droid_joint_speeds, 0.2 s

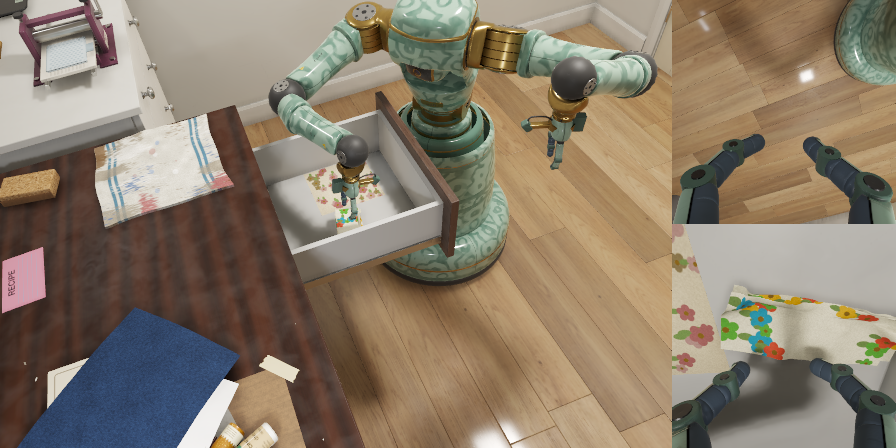R joints 95 27 -83 96 71 -96 22, 484 -62 609, 10 -10 -99, 70 71 0, 35, tips 0 -26 97, 0 20 96. L joints 135 74 -89 101 -77 115 -130, 400 330 815, 0 0 -100, -94 -34 0, 22, tips 0 17 97, 0 -16 97. Torso joints 70. Camera 1202 358 1528, -55 -35 -76, -43 90 -10

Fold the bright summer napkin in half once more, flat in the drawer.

[-0.10, -0.23, -0.03, -0.37, -0.11, 0.06, 0.27, 0.68, 0.000, 0.025, -0.002, 0.000, -0.006, -0.001, 0.00, 0.00, 0.00, 0.00, 0.00, 0.00, 0.00, 0.73, 0.000, 0.000, 0.000, 0.000, 0.000, 0.000, 0.000]
